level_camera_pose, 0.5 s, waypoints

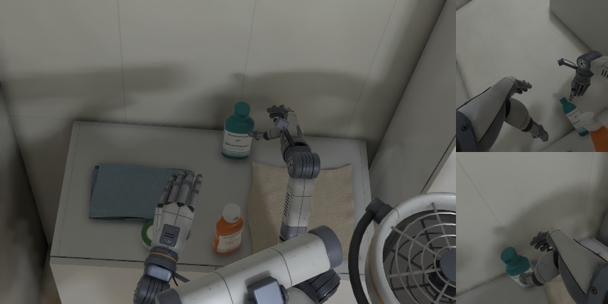R 199 1432 1026, -65 60 48, 58 -1 81, 66, tips 15 6 125, 21 88 125, 4 87 126, -13 88 122, -27 88 110. L 28 1349 752, 23 49 84, -13 87 -47, 96, tips 15 12 123, 21 -106 124, 4 -106 125, -13 -107 122, -28 -104 102. Camera 1625, 7 83 55, 100 -8 0
R550858507435560548558499581066t500500500i500500500m500500500r500500500l500500500 L507837438523549584487587453096t500500500i500500500m500500500r500500500l500500500

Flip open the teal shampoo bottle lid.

R555867509408537514510486598067t500499500i500501500m500501500r500502500l500503499
